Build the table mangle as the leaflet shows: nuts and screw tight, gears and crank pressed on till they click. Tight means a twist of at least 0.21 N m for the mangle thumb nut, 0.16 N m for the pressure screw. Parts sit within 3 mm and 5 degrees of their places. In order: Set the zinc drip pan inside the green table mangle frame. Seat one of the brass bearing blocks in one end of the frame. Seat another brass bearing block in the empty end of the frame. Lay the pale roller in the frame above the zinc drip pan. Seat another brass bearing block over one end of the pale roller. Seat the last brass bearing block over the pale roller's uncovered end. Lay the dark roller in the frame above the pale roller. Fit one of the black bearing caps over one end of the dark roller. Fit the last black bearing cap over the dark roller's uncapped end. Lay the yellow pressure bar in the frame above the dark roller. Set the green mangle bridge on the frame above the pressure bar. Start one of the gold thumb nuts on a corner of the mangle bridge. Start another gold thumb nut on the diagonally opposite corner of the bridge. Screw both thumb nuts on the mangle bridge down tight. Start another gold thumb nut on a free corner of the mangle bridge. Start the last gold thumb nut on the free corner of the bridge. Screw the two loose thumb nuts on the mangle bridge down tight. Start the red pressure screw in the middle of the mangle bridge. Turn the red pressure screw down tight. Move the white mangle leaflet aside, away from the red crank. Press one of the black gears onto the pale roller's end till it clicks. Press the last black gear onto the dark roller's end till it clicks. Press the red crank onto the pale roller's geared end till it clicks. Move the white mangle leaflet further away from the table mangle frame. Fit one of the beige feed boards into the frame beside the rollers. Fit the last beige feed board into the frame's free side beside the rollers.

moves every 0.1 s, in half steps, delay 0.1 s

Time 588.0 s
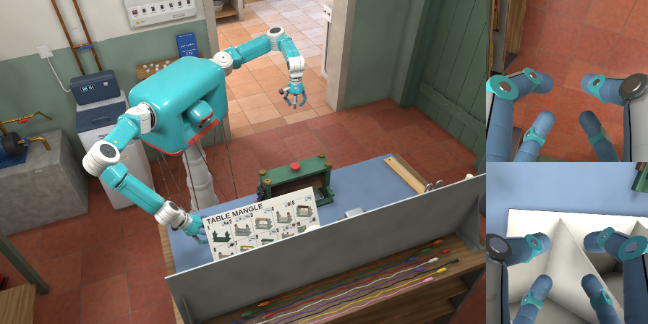C542 R442783467553583516584451477041t500473623i527500623m500528623r472500623e366690483 L545753635500600500402500519036t500524623i524500623m500475623r476500623e528698706

R450514435458428525500e514508497
R450514437463426528500e525514493
R451516439468426530500
R452514441475426530500
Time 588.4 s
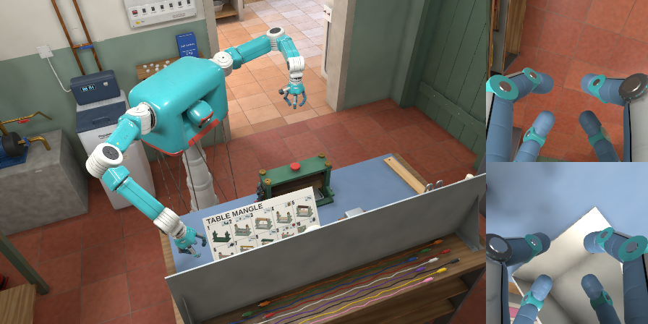C542 R430787453528596509588471538041t500473623i527500623m500528623r472500623e369692482 L545753635500600501402499519036t500524623i524500623m500475623r476500623e528698706

R455512444480430528500
R463510456485442524500
R472506469491458518500
R484502484497478510500
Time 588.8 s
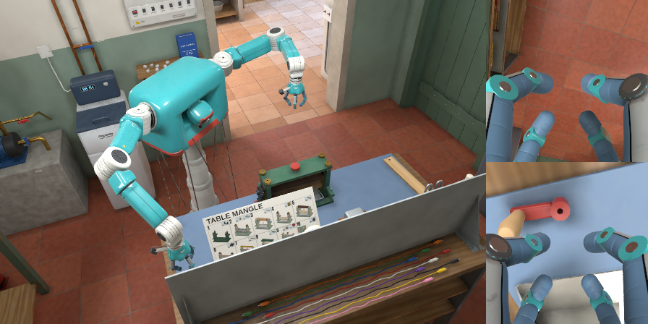C542 R420791441504600501561496579041t500473623i527500623m500528623r472500623e375696481 L545753635500600500402500519036t500524623i524500623m500475623r476500623e528698706

R494500496499492503500
hold
hold
R495516504500494500500
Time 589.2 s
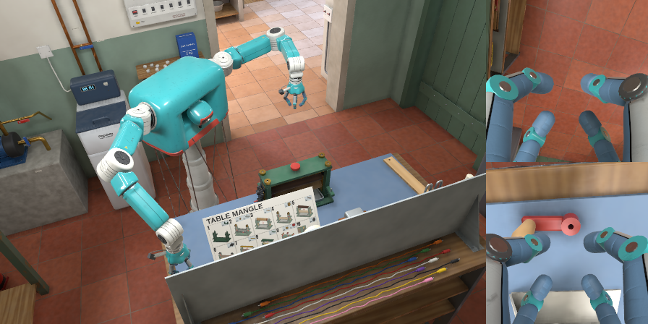C542 R418791439500600500553500585041t500473623i527500623m500528623r472500623e377697481 L545753635500600501402500519036t500524623i524500623m500475623r476500623e528698706

R492536507500486500500
R492544507499488498500
R495542504
R499540503
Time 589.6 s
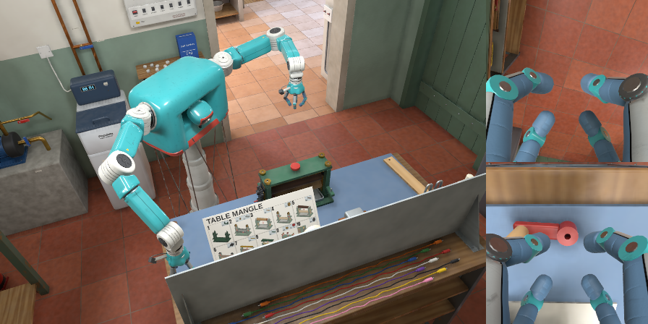C542 R417798440500600500547500588041t500473623i527500623m500528623r472500623e377700481 L545753635500600501402499519036t500524623i524500623m500475623r476500623e529698706

R501540502
R500538500
R499534503
R499518503
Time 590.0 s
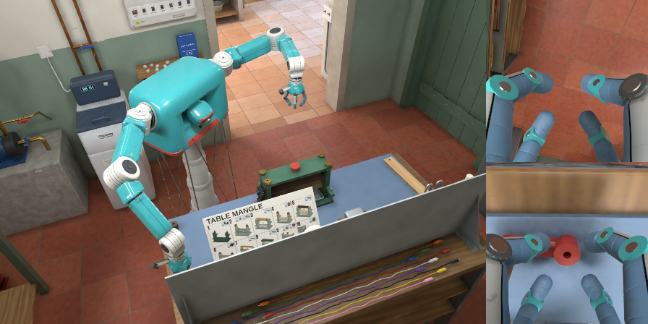C542 R417807440500600500546500589041t500473623i527500623m500528623r472500623e380706480 L545753635500600500402499519036t500524623i524500623m500475623r476500623e529698706

hold
hold
Rt500504500i495500500m500495500r503500500
Rt500512500i487500500m500488500r511500500
R498498501t500512500m500488500
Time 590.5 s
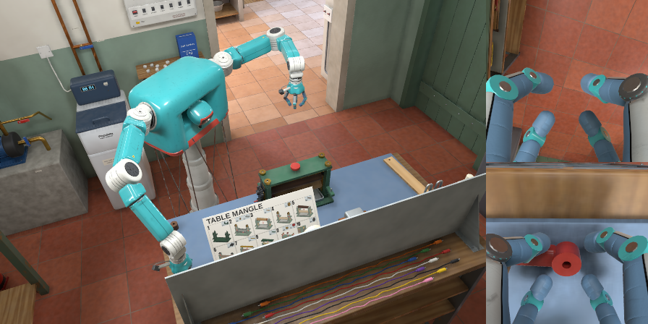C542 R417810440500600500546500589040t500473623i527500623m500527623r473500623e381708480 L545753635500600501402500519036t500524623i524500623m500475623r476500623e529698706

Rt500511500i491500499m500489499r512500500
Rt500497500i494500499m500494499r505500500
Rt500505497i492500496m500491496r507500497
Rt500514492i481500489m500480488r518500489
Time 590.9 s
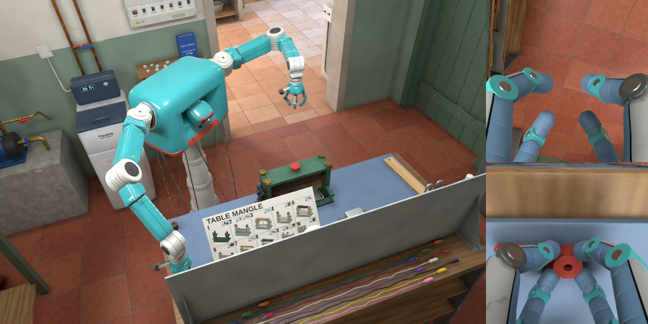C542 R417809440500600499546500589022t500482624i516500624m500518624r481500624e380708480 L545753635500600500402500519036t500524623i524500623m500475623r476500623e529698706

Rt500522487i472500480m500470480r528500481
Rt500521487i471500479m500469478r529500479
Ri472500480m500470479
Rt500520488i473500481r530500479
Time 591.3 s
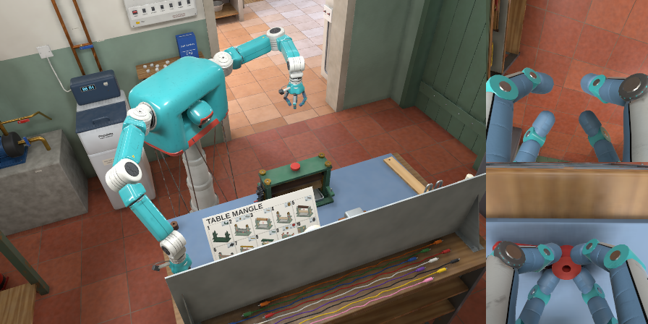C542 R417810440500600499546501589018t500485622i513500622m500516623r482500623e380708480 L545753635500600500402499519036t500524623i524500623m500475623r476500623e529698706

Rm500471480
Ri474500482
R498494501
R501474504501504497500
R509452514504510492500
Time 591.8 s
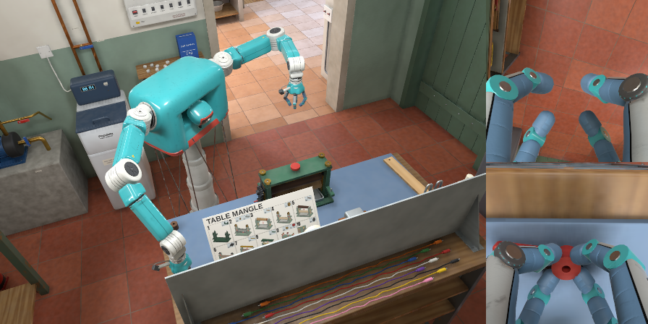C542 R417809440500600499546501589017t500485622i513500622m500516623r482500623e380708480 L545753635500600501402499519036t500524623i524500623m500475623r476500623e529698706

R532448542511526477500
R552458571518542462500
R564468586527552455500e453476506
R568472591532554453500m499472481
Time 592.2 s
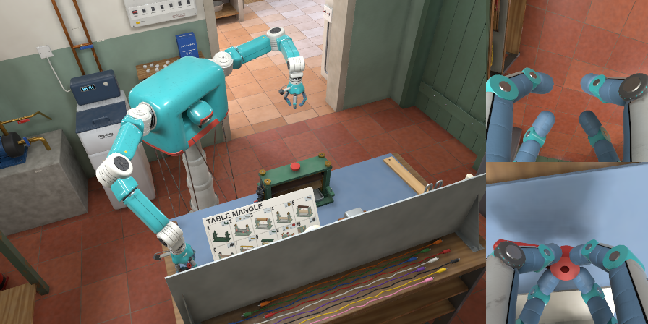C542 R424801449517598505561485578017t500485622i512500621m500515622r482500623e373701481 L545753635500600501402499519036t500524623i524500623m500475623r476500623e529698706

R570474592539552453500i475500483m499472481
R570474592544550455500m498472481
R570474592550546455500m498472481
R573474593554542456500m498472481
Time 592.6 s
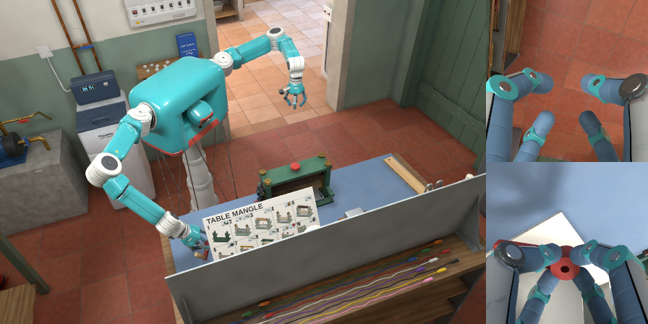C542 R440795468553583516573445542017t500485622i512500621m500515622r482500623e364702481 L545753635500600501402499519036t500524623i524500623m500475623r476500623e529698706

R572478591559538458500m498472481
R572484591562534459500m498472481
R572492591564530459500m498472481
R572500589566526460500m498472481
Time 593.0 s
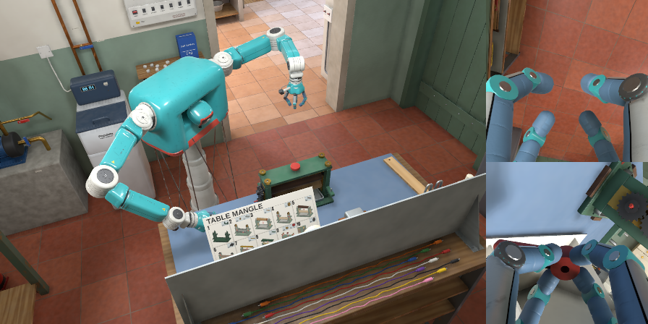C542 R454791485578557525559420499017t500485622i512500621m500515622r482500623e357719483 L545753635500600500402499519036t500524623i524500623m500475623r476500623e529698706

R568510584567520462500m498472481
R563516578564514465500m497472481r531500478
R551518561551508471500m497472481
R537514544537504479500t499520487m497472481
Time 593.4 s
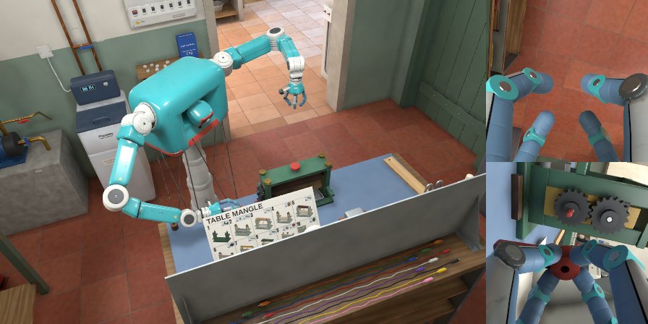C542 R472793507595515529529421446017t500485622i512500621m500515622r482500623e359751493 L545753635500600501402499519036t500524623i524500623m500475623r476500623e529698706

R517508526519502489500m497473482r530500479
Rm497473482
Ri476500484m497473482
Rt499520488m497472482
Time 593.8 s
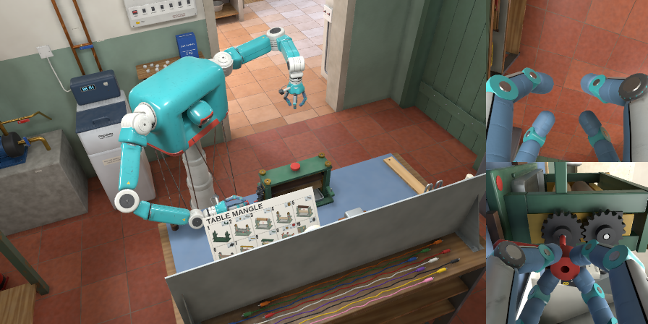C542 R477795513596500528520430432017t500485622i512500621m500515622r482500623e363762500 L545753635500600501402500519036t500524623i524500623m500475623r476500623e528698706

R503496501496500501500t499520488m496473482
R510498503487500507500t499520487m496473482r531500478
R518498504481502511500t499520487m496473482
R521498505482502510500t499520487m496473482
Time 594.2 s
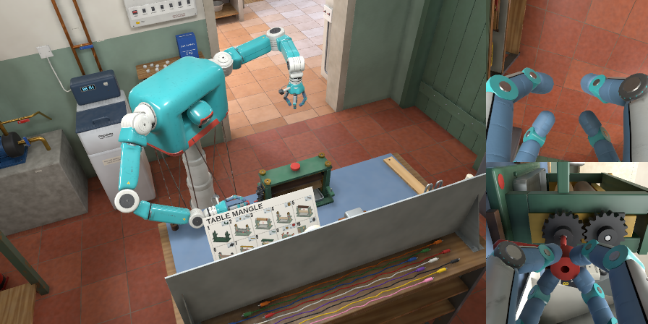C542 R478795513596503528522427435017t500485622i512500622m500515622r482500623e363761499 L545753635500600501402500519036t500524623i524500623m500475623r476500623e528698706

R522498507490500508500t499520487m496473481
R513498506t499520487m496473482
R505496502498500501500t499520487m496473482
Rt499520487m496473482
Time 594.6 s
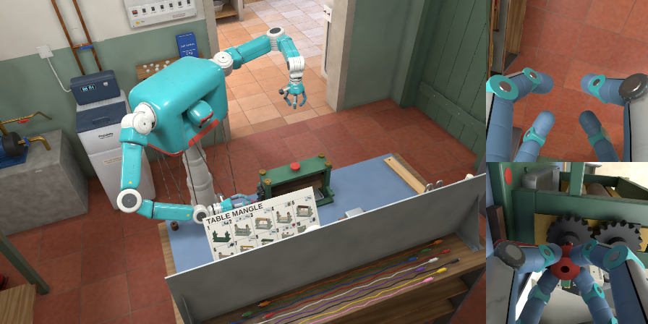C542 R482796514596511527526424441017t500485622i512500622m500515622r482500623e366760498 L545753635500600501402499519036t500524623i524500623m500475623r476500623e528698706

R498496501t499520487i477500485m496473482
Rt499520487m496473482
R503498501t499520487m496473482
R508498504t499521487m496473482
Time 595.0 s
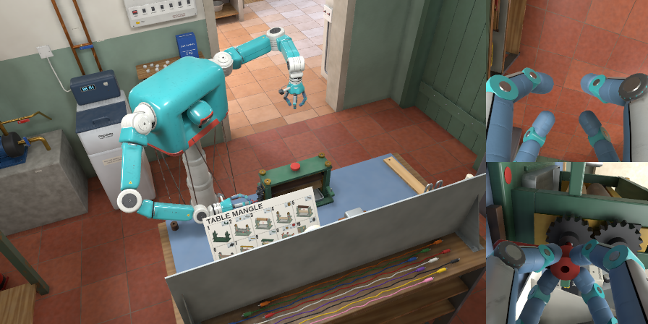C542 R482796514596511527526423441017t500485622i512500622m500515622r482500623e366760498 L545753635500600501402499519036t500524623i524500623m500475623r476500623e528698706

R508496506t499521487m495473482
R508498504t499521487m495473482
R508498504t499521487m495473483
R508498504t499521487i477500486m495473483
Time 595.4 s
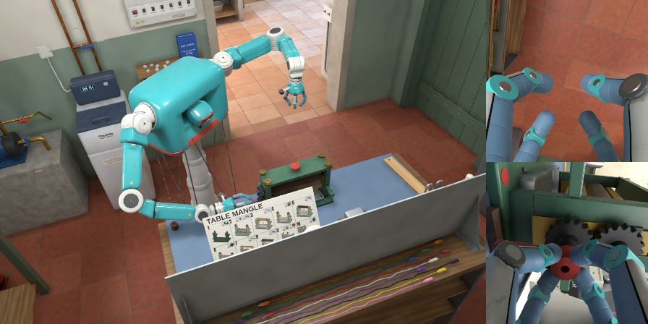C542 R484796514596511527526423441017t500485622i512500622m500515622r482500623e368761498 L545753635500600501402500519036t500524623i524500623m500475623r476500623e528698706

R505498502t499521487m495473483
Rt499521487i478500486m495473483
Rt499521487m495473483
Rt499521487m495473483
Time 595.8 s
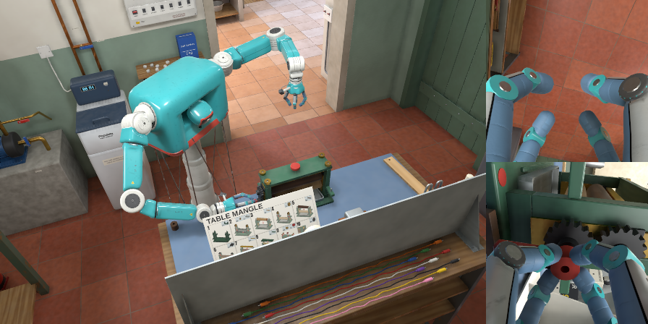C542 R485796515596511527525423441017t500485622i512500622m500515622r482500623e369761498 L545753635500600500402500519036t500524623i524500623m500475623r476500623e528698706

Rt499521487m495473483
R507498502t499521486m495473482
R515498505t499521486m495473482r531500477
R519498506t499521486m495473482
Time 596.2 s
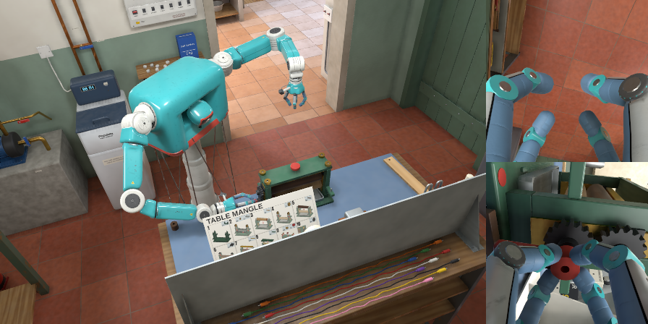C542 R486796515596511527525423441017t500485622i512500622m500515622r482500623e369761498 L545753635500600500402500519036t500524623i524500623m500475623r476500623e528698706

R520498508t499521487i479500487m495473483
R527498510t499521487m495474483
R534498512t500520488i474500481m500472480r530500480
R534498512
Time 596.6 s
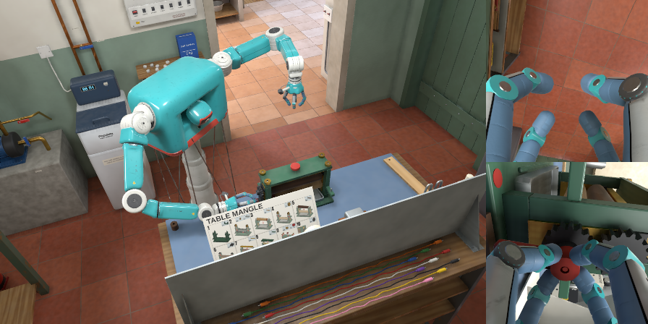C542 R487796515596511527525423441017t500485622i512500621m500515622r481500622e372762499 L544752635500600500402500519036t500524623i524500623m500475623r476500623e528698706

hold
hold
R517498507
R504498501
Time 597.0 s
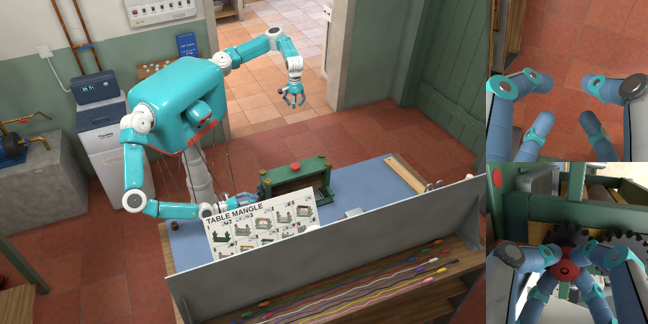C542 R488796515596512527526423442016t500485622i512500621m500515621r481500622e372762499 L544752635500600501402500519036t500524623i524500623m500475623r476500623e528698706

R497498499
R493498498
R491498499
hold
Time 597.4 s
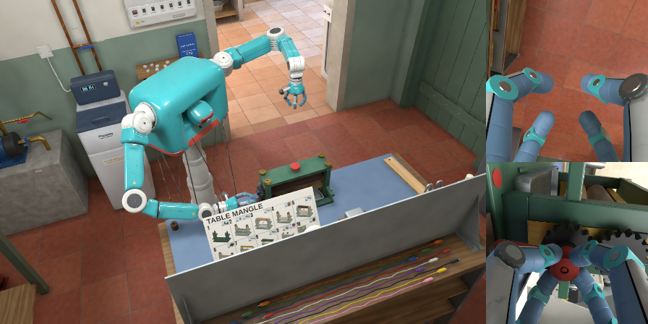C542 R487796515596511527526423441016t500485622i512500621m500515622r481500623e371761499 L545753635500600501402499519036t500524623i524500623m500475623r476500623e529698706

hold
hold
Rt500510495i486500492m500485492r517500492
Rt500501500i499500500m500499500r501500500
R496500499t500498500i501500500m500501500r499500500
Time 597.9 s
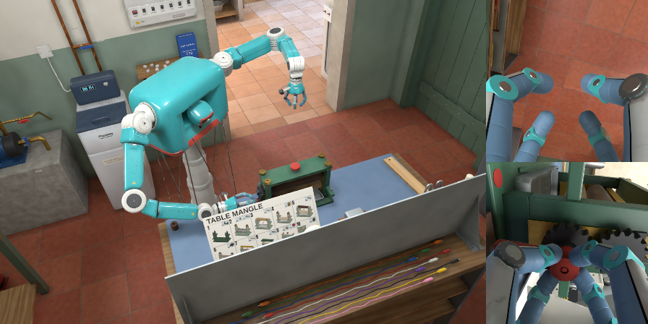C542 R487796515596511527525423441016t500485622i512500621m500515622r481500623e370761499 L545753635500600501402499519036t500524623i524500623m500475623r476500623e529698706

Rt500497500i502500500m500502500r497500500
Rt500496499i503500499m500502499r496500499
Rt500493500i508500500m500506500r494500500
Rt500494501i511500501m500507500r496500500
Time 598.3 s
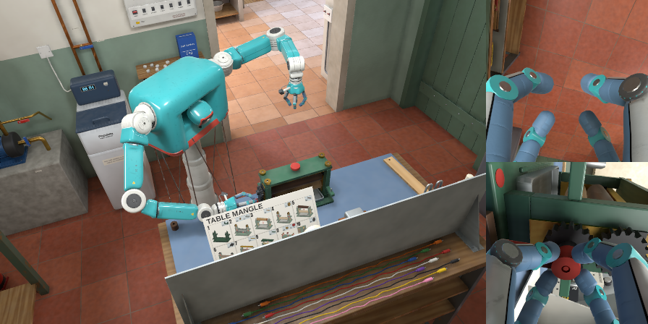C542 R486796515596511527525423441023t500482622i515500622m500519622r478500623e370761499 L545753635500600500402500519036t500524623i524500623m500475623r476500623e528698706

Rt500495501i509500501
Rt500497501i505500501
Ri502500501m500502501
hold
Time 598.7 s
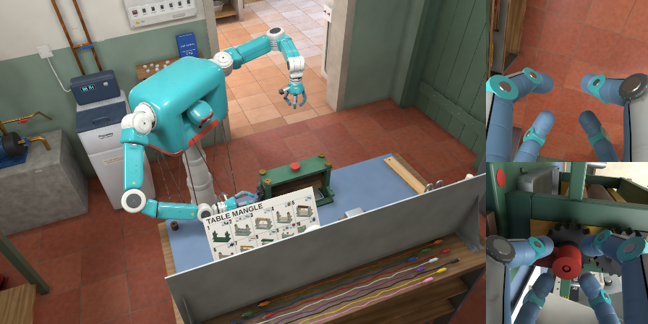C542 R486796515596511527526423441037t500475623i525500623m500525623r475500623e370761499 L545753635500600501402500519036t500524623i524500623m500475623r476500623e528698706

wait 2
R500496500e504492494
Re508482487
Re511480483
Re512480485
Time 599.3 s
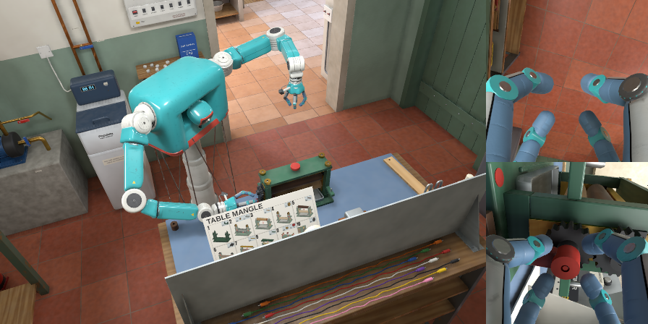C542 R486796515596511527526423441038t500475623i525500623m500526623r475500623e371760497 L545753635500600500402500519036t500524623i524500623m500475623r476500623e529698706

Re514478485
Re516476484
Re517474483 Lt500502500i502500500m500499500r498500500
R484494497e500474483 L504496492499488496500t500508500i509500500m500492500r492500500
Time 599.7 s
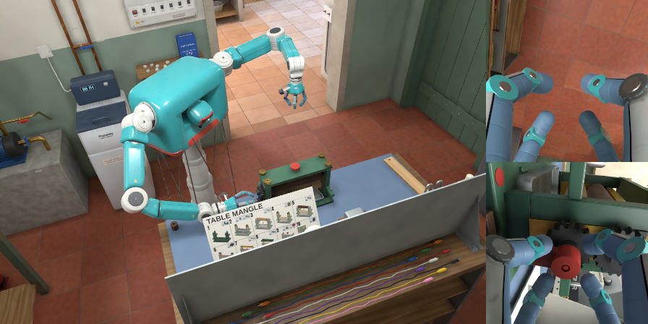C542 R486796515596511527526423441038t500475623i525500623m500526623r475500623e374755494 L545753635500600501402500519036t500524623i524500623m500475623r476500623e529698706

R462490488e473474484 L509492482497470492500
R448464484501500504500e451462481 L515486469493448487500
R450424484503500508500e440438474 L523484458490430484500
R453400480507502525500e436408469 L528484452486422484500
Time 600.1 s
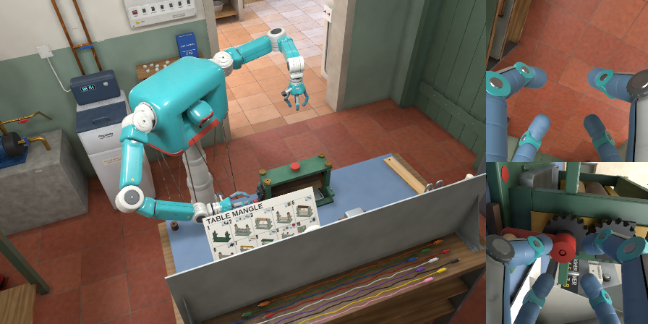C542 R480793513595512527527424441038t500475623i525500623m500526623r475500623e369748490 L547752631505600499400505497050t500532623i532500623m500469623r469500623e530699703

R450396477513506550500e441370465 L529482450481418483500
R446400474516510569500e462340469 L529482450480418484500
R445406475516514575500e473348484 L527482450478420485500
R446410472514522578500e485372499 L528484452474420486500
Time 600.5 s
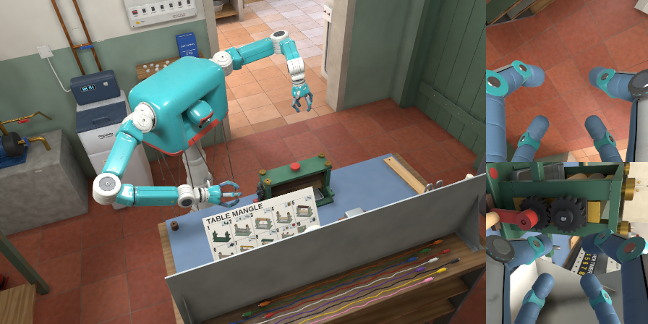C542 R469772508588541525546441433038t500475623i525500623m500526623r475500623e357722483 L554748620519598494420512441051t500532623i533500623m500468623r468500623e533699695

R445410475513524578500 L527482450469418485500
R445408470508530578500 L529482450466418487500
R445406470504534577500 L528482448464422487500
R447408470501536576500 L529484450461424490500
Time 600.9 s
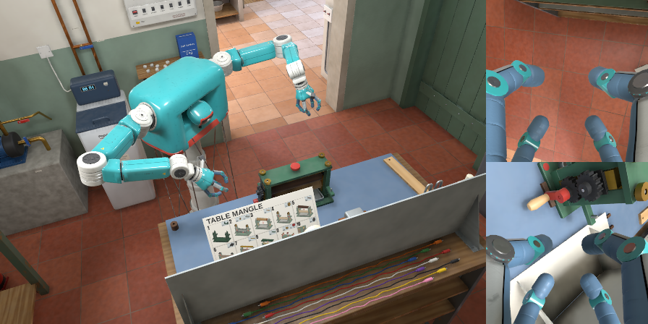C542 R456753501557581515554477419038t500475623i525500623m500526623r475500623e356699484 L561745609534593490469501405051t500532623i533500623m500468623r468500623e536701687

R450412471495538572500 L528484452459426491500
R457424475492534562500 L525486457463436492500
R467442480491528548500e553464500 L519486468470452493500
R479464488493518530500 L510490480480470496500
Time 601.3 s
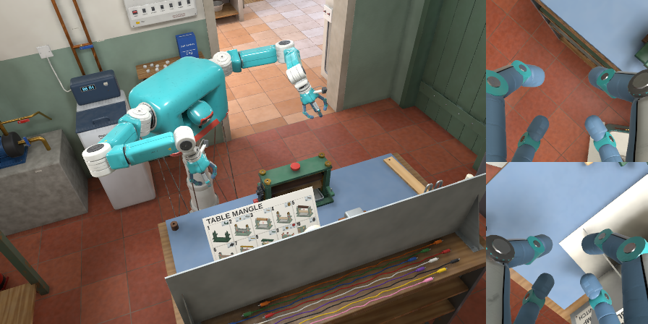C542 R444735495513599504535499406038t500475623i525500623m500526623r475500623e367690483 L568742599547587486521474406051t500532623i533500623m500468623r468500623e537704678

R490482497496506512500
L498498501497498499500
R500498500498500501500
hold
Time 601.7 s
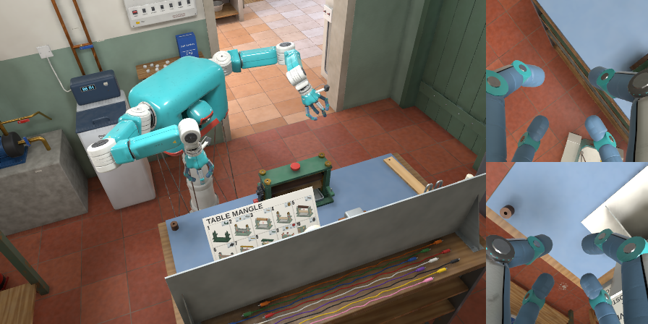C542 R441730494500600501528501404038t500475623i525500623m500526623r475500623e371686483 L569741596551585485532465412051t500532623i533500623m500468623r468500623e538705676

hold
R498498501 B500500498
B500500491
B500500481
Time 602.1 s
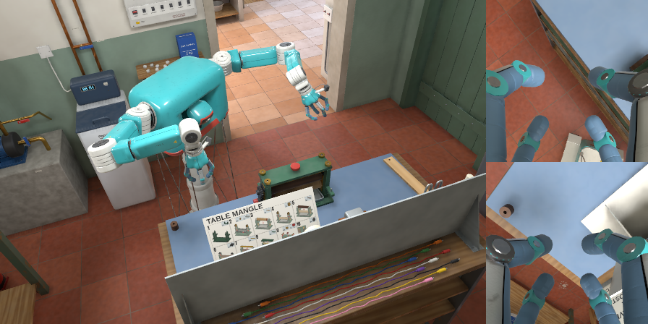C542 R441730493500600500528500404038t500475623i525500623m500526623r475500623e371686483 L569741596551585485532465412051t500532623i533500623m500468623r468500623e538705676

B499500470
L496496499 B499499461
B499497453
R497498499 B499496445
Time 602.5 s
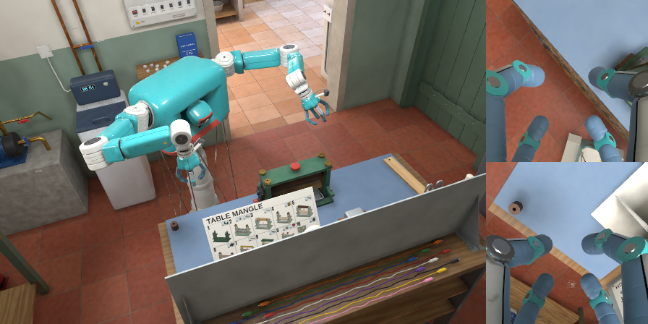C542 R431730493500600500520500402038t500475623i525500623m500526623r475500623e361686488 L567741584549585481525465410051t500532623i533500623m500468623r468500623e542705667

B499495437
L499498498 B499493431
R498498501 B498490429
L499498498 B498488426
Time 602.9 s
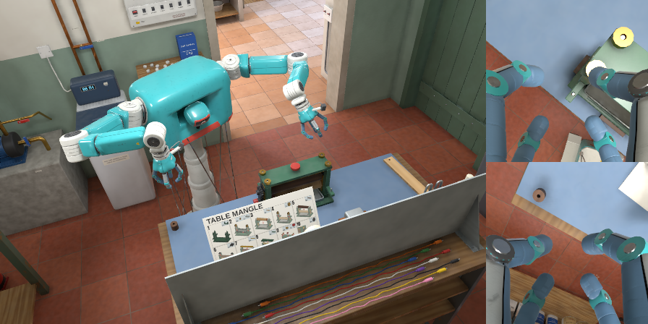C542 R409730492500600500502500400038t500475623i525500623m500526623r475500623e339686500 L559741558545585472508465407051t500532623i533500623m500468623r468500623e550705643

B497486424
B496483424
B495480425
R498498501 L498498501 B495477424
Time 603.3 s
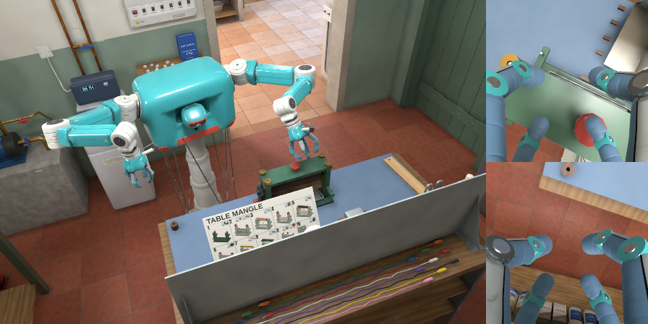C542 R382730497500600500479500402038t500475623i525500623m500526623r475500623e316687521 L543741526537585463487465407051t500532623i533500623m500468623r468500623e553705612

B496474427
B496471429
B496469438
R503496501 B496467441
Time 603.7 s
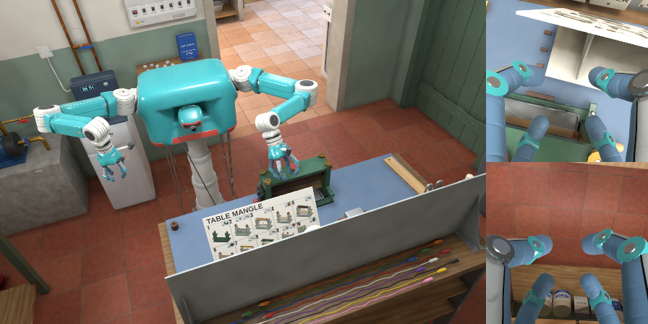C542 R356731507500600500458500409038t500475623i525500623m500526623r475500623e297687546 L520741499528585455466465413051t500532623i533500623m500468623r468500623e550705580

B497465441
B499463445
B501461453
B503460466
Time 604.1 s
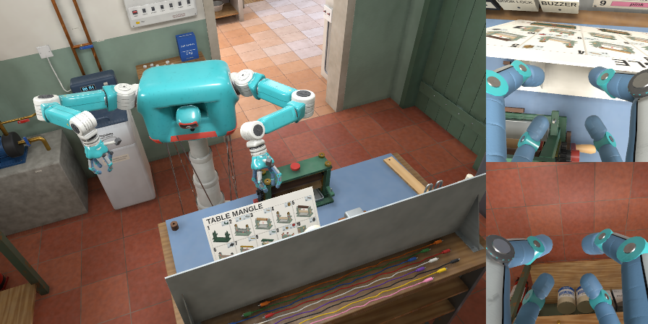C542 R341730519500600500445500417038t500475623i525500623m500526623r475500623e289686566 L502741486521585451453465419051t500532623i533500623m500468623r468500623e543705562

R504498499 L505498502 B504458479
B505457494
hold
hold
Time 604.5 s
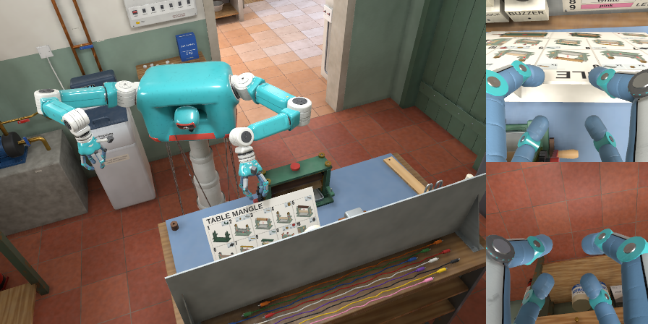C542 R334731524500600501438501421038t500475623i525500623m500526623r475500623e286687576 L492741479517585450447465423051t500532623i533500623m500468623r468500623e539705552

hold
R501496504 L501496504
hold
hold
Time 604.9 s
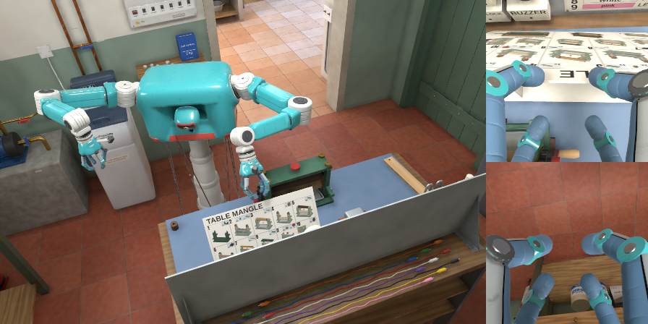C542 R335730524500600501439500421038t500475623i525500623m500526623r475500623e286687574 L493741480517585450448465422051t500532623i533500623m500468623r468500623e540705553

hold
L496516489 B500500500
L493534479499498498500
L493540479
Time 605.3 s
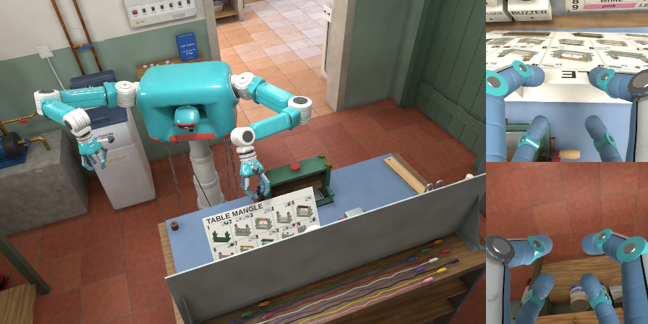C542 R335731524500600501439501421038t500475623i525500623m500526623r475500623e286687575 L493743479518585450448465422051t500532623i533500623m500468623r468500623e539705553

R504498501 L512536479
R507498495500498500500 L517540477
L510534482
R496496508 L499516492
